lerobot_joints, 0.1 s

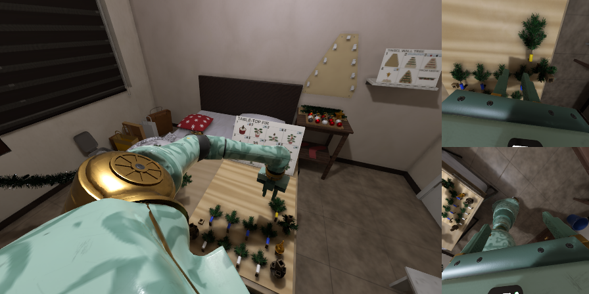R joints 126 55 -91 118 -107 131 -160, 338 -235 544, 0 0 -100, 0 -100 0, 110. L joints 56 50 -69 83 98 -94 84, 475 338 161, -1 -3 -100, 44 -90 2, 28. Torso joints 457. Base. Head 59 36. Camera 77 75 730, 42 69 -59, 85 -52 0
{"right_j1.pos": 126.1, "right_j2.pos": 54.8, "right_j3.pos": -90.7, "right_j4.pos": 118.2, "right_j5.pos": -107.2, "right_j6.pos": 130.8, "right_j7.pos": -160.5, "right_grip.pos": 100, "left_j1.pos": 56.1, "left_j2.pos": 50.1, "left_j3.pos": -69.2, "left_j4.pos": 82.9, "left_j5.pos": 98.3, "left_j6.pos": -94.1, "left_j7.pos": 84.3, "left_grip.pos": 25, "t1.pos": 456.7, "forward.pos": 0.0, "left.pos": 0.0, "turn_left.pos": 0.0, "pan.pos": 58.7, "tilt.pos": 36.1}

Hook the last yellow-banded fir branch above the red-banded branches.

{"right_j1.pos": 126.0, "right_j2.pos": 54.8, "right_j3.pos": -90.6, "right_j4.pos": 118.3, "right_j5.pos": -107.1, "right_j6.pos": 130.7, "right_j7.pos": -160.4, "right_grip.pos": 100, "left_j1.pos": 57.0, "left_j2.pos": 42.2, "left_j3.pos": -70.1, "left_j4.pos": 74.4, "left_j5.pos": 94.6, "left_j6.pos": -92.5, "left_j7.pos": 91.9, "left_grip.pos": 25, "t1.pos": 456.8, "forward.pos": 0.0, "left.pos": 0.0, "turn_left.pos": 0.0, "pan.pos": 58.7, "tilt.pos": 36.1}
